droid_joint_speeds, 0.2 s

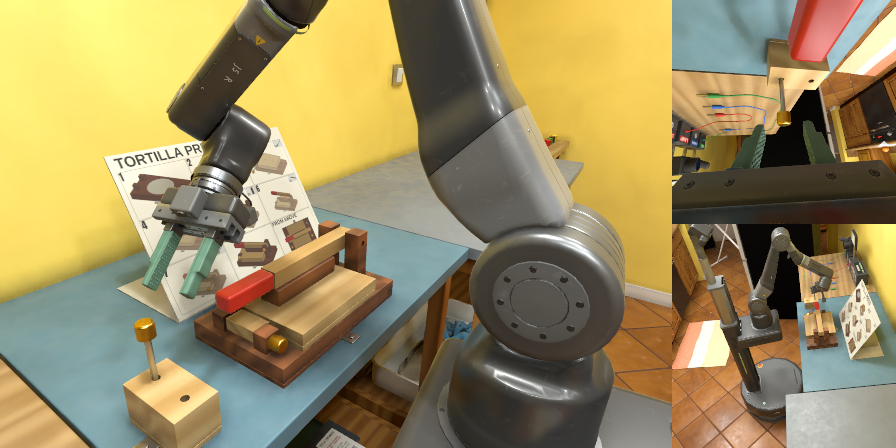R joints 5 36 93 50 73 53, 461 90 167, -10 74 -66, -99 -13 1, 45. Torso joints 503. Base. Camera 75 403 429, 43 -82 -37, -88 -47 2

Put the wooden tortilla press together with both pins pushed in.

[0.02, 0.12, 0.00, 0.23, 0.08, -0.21, 0.59, 0.000, 0.000, 0.000, 0.00]
